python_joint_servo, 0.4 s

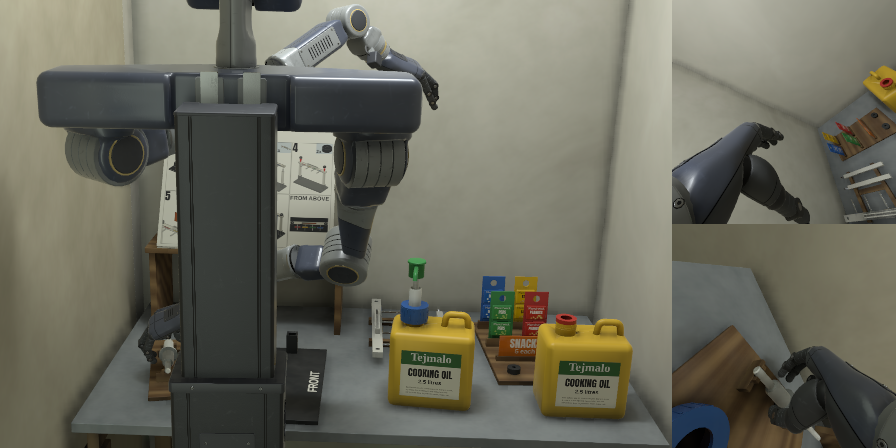R joints -14 40 -70 45 56 -25 -58, 459 190 49, 42 6 -91, -14 99 0, 43, tips 15 19 124, 23 76 125, 6 77 125, -10 40 65, -21 39 59. L joints -43 101 -13 15 26 -67 -40, 560 -318 582, 36 -10 -93, -14 98 -16, 96, tips 15 12 123, 21 -106 124, 4 -106 125, -13 -107 122, -28 -104 102. Torso joints 697. Base. Camera -1291 -114 859, 96 -3 -28, -2 -100 2
right.servo_j([-0.241, 0.705, -1.221, 0.785, 0.979, -0.436, -1.009])
right.gripper.move(0.043)
right.move_thumb(0.015, 0.019, 0.124)
right.move_index(0.023, 0.076, 0.125)
right.move_middle(0.006, 0.077, 0.125)
right.move_ring(-0.010, 0.040, 0.065)
right.move_little(-0.021, 0.039, 0.059)
left.servo_j([-0.747, 1.761, -0.223, 0.265, 0.448, -1.169, -0.700])
left.gripper.move(0.096)
left.move_thumb(0.015, 0.012, 0.123)
left.move_index(0.021, -0.106, 0.124)
left.move_middle(0.004, -0.106, 0.125)
left.move_ring(-0.013, -0.107, 0.122)
left.move_little(-0.028, -0.104, 0.102)
torso.move(0.697)
base.move(0.000, 0.000, 0.000)

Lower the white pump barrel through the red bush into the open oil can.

right.servo_j([-0.257, 0.707, -1.216, 0.751, 1.019, -0.416, -1.049])
right.gripper.move(0.044)
right.move_thumb(0.015, 0.017, 0.124)
right.move_index(0.024, 0.077, 0.125)
right.move_middle(0.006, 0.075, 0.125)
right.move_ring(-0.010, 0.040, 0.066)
right.move_little(-0.021, 0.039, 0.060)
